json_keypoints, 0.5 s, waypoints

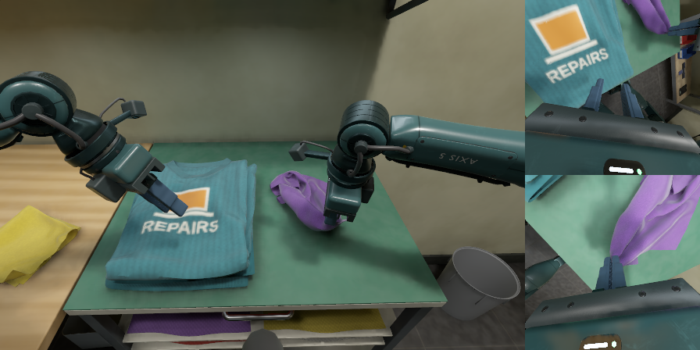R 443 -132 899, 13 1 -99, 96 -26 12, 2. L 400 147 977, 8 -47 -88, -52 -77 37, 32. Base. Head 0 40. Camera 114 0 1281, 77 0 -64, 0 -100 0
{"right": {"points": [428.3, -134.0, 1018.4, 432.8, -129.6, 898.0, 453.9, -135.3, 900.6]}, "left": {"points": [390.0, 203.9, 1081.9, 386.7, 127.2, 986.1, 413.4, 167.4, 967.0]}, "base": [0.0, 0.0, 0.000], "head": [0.001, 0.698]}

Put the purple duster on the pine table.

{"right": {"points": [445.1, -123.4, 986.3, 441.4, -119.7, 865.8, 464.5, -127.2, 867.3]}, "left": {"points": [390.1, 204.0, 1081.8, 386.8, 127.3, 986.0, 413.5, 167.5, 966.9]}, "base": [0.0, 0.1, 0.000], "head": [0.000, 0.696]}
